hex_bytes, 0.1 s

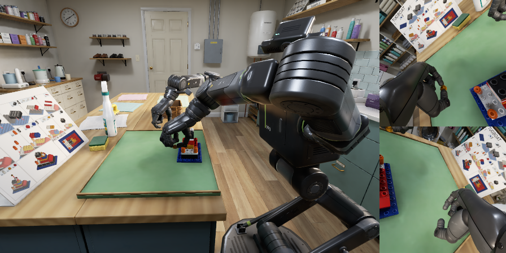R -124 318 822, 1 100 1, -74 1 -68, 13, tips 17 27 106, 18 67 108, 6 44 75, -10 40 66, -21 39 60. L -50 299 575, -5 100 0, 100 5 2, 3, tips 18 -33 106, 19 -59 108, 6 -44 63, -10 -42 56, -22 -42 51. Base. Camera 392, 0 35 94, 100 -1 0

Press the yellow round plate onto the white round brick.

7FD7FB7FF800800800DDF800800800800800800800800800800800800800800800923877780802800813FFF800800800800800800800800800800800800800800800800800800
